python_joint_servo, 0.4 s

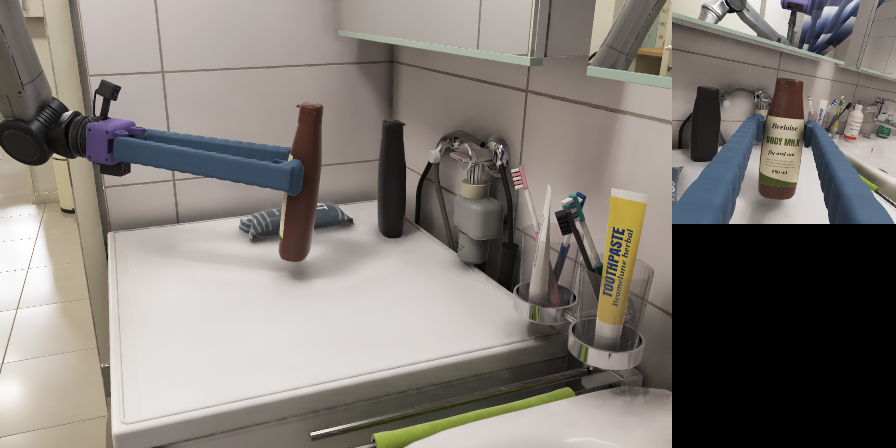R joints 15 63 92 -74 90 153, 551 -547 166, -49 -86 -12, -87 49 6, 76. Torso joints 202. Camera -309 -314 404, 89 -31 -34, -33 -94 -1
arm.servo_j([0.262, 1.100, 1.614, -1.289, 1.570, 2.666])
arm.gripper.move(0.076)
torso.move(0.202)

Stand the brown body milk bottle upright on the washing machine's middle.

arm.servo_j([0.248, 1.221, 1.529, -1.325, 1.720, 2.757])
arm.gripper.move(0.067)
